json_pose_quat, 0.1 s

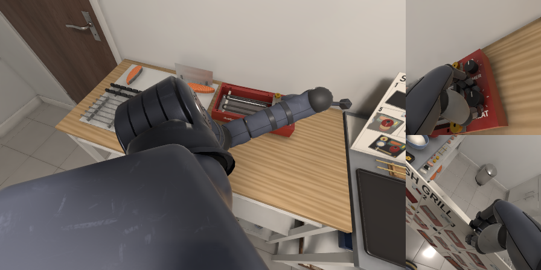R 416 -376 334, -16 14 -98, 73 -65 -21, 0, tips 15 38 124, 21 53 125, 4 50 126, -12 46 122, -27 50 109. L 546 415 77, -1 0 -100, -38 -92 0, 22, tips 15 -28 124, 24 -65 125, 6 -66 124, -10 -43 56, -22 -42 51. Base. Head 73 56. Camera 71 66 646, 17 53 -83, 95 -30 0
{"right": {"position": [0.416, -0.376, 0.334], "rotation": [0.095, -0.908, -0.406, 0.043], "gripper": 0.000, "thumb": [0.015, 0.038, 0.124], "index": [0.021, 0.053, 0.125], "middle": [0.004, 0.050, 0.126], "ring": [-0.012, 0.046, 0.122], "little": [-0.027, 0.050, 0.109]}, "left": {"position": [0.546, 0.415, 0.077], "rotation": [0.000, -0.981, 0.194, 0.005], "gripper": 0.022, "thumb": [0.015, -0.028, 0.124], "index": [0.024, -0.065, 0.125], "middle": [0.006, -0.066, 0.124], "ring": [-0.010, -0.043, 0.056], "little": [-0.022, -0.042, 0.051]}, "base": [0.000, 0.000, 0.000], "head": [1.266, 0.978]}

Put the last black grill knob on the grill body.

{"right": {"position": [0.416, -0.375, 0.335], "rotation": [0.095, -0.908, -0.406, 0.044], "thumb": [0.013, 0.054, 0.118], "index": [0.020, 0.043, 0.121], "middle": [0.004, 0.045, 0.123], "ring": [-0.012, 0.044, 0.120], "little": [-0.027, 0.049, 0.109]}, "left": {"position": [0.545, 0.415, 0.081], "rotation": [-0.001, -0.981, 0.194, 0.007], "gripper": 0.008, "thumb": [0.015, -0.033, 0.122], "index": [0.023, -0.062, 0.124], "middle": [0.006, -0.063, 0.124], "little": [-0.021, -0.042, 0.051]}, "head": [1.265, 0.978]}
